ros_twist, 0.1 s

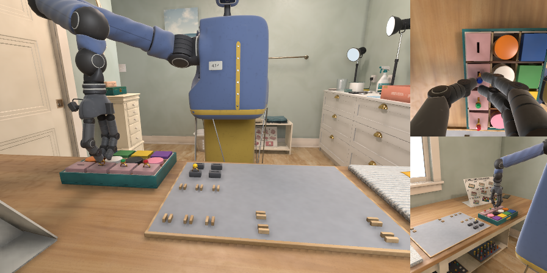R 670 -345 846, 3 -1 -100, -100 5 -3, 4, tips 0 -14 177, 15 15 179, -15 9 177. Base. Camera 1246 64 1059, -95 -16 -26, -15 99 -2

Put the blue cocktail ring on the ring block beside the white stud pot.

twist: {linear: {x: 0.013, y: 0.001, z: -0.001}, angular: {x: 0.00, y: 0.00, z: 0.00}}
gripper: {position: 0.000}
thumb: {thumb_x: 0.000, thumb_y: 0.000, thumb_z: 0.000}
index: {index_x: 0.000, index_y: 0.000, index_z: 0.000}
middle: {middle_x: 0.000, middle_y: 0.000, middle_z: 0.000}
cmd_vel: {linear: {x: 0.000, y: 0.000}, angular: {z: 0.00}}
